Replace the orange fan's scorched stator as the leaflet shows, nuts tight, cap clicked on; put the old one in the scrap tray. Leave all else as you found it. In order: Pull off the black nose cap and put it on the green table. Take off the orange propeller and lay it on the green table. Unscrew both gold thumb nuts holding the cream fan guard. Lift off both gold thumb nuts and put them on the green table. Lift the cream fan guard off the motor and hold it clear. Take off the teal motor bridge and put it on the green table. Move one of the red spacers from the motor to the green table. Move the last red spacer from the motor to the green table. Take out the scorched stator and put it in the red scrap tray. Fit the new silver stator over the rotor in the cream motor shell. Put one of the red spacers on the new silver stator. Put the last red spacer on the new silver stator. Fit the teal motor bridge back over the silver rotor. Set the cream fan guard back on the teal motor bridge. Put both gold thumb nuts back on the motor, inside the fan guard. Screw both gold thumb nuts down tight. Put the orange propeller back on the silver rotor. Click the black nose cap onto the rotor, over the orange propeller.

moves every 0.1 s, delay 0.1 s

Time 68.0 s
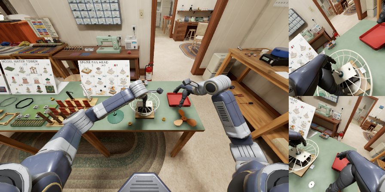C545 R551609352469595500499500600096t515488623i523606624m506606625r490540566l479539560e599609276 L499623359505600500500500400062t515506624i515401625m506456574r490460566l479461559e425598305 E500545

L499514501e501502499
L498517501e501503499
L498516501
R499501501 L499510501
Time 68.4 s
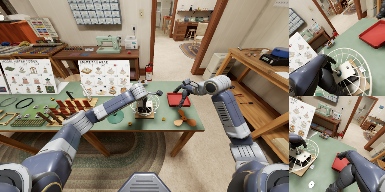C545 R551609352469595500499500600096t515488623i523606624m506607625r490540566l479539560e599609276 L499628359505600500500500400062t515506624i515401625m506456574r490460566l479461559e425600304 E500545

L499504501
hold
hold
Rt500508501i500492501m500491500 Lt500495500i500506500
Rt500511501i500488501m500488500
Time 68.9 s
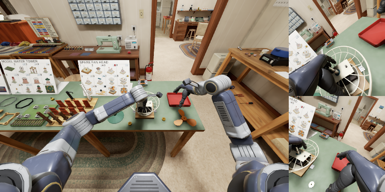C545 R551608352469595500499500600096t515488623i523606624m506607625r490540566l479539560e599609276 L499630359505600500500500400062t515506624i515400625m506456574r490460566l479461559e425601303 E500545

Rt500515501i500487501m500489500 Lt500495500i500505500
Rt500512500i500488500m500488500 Lt500495500i500505500
Rt500512500i500489500m500488500 Lt500495500i500506500
Rt500506500i500491500m500489500 Lt500495500
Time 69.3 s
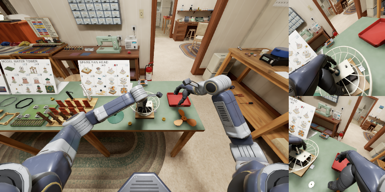C545 R551608352469595500499500600068t515505624i523588626m506590626r490540566l479539560e599609276 L499630359505600500500500400051t515499624i515408625m506456574r490460566l479461559e425601303 E500545

Rt500505500i500496500m500495500 Lt500495500i500506500
Rt500503500i500499500m500499500 Lt500495500i500506500
Rt500508499i500497499m500498499r500500499l500501498 Lt500495500i500506500
Rt500501500i500499500m500498500r500500501l500501500 Lt500495500i500506500
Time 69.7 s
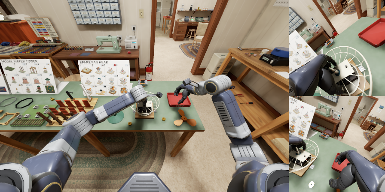C545 R551608352469595500499500600055t515512624i523582626m506582625r490540566l479539560e599609276 L499630359505600500500500400045t515494624i515412625m506456574r490460566l479461559e425601303 E500545

Rm500499500r500500501l500500501 Li500507500
Lt500495500
hold
Li500506500
Lt500495500
Lt499500500i500502500
Lt500494500i500507500r500500499
Lt500488500i500513500m500500497r500500497l500500498
Lt500484499i501517499l501500497
Li501516499m500500497r500500497
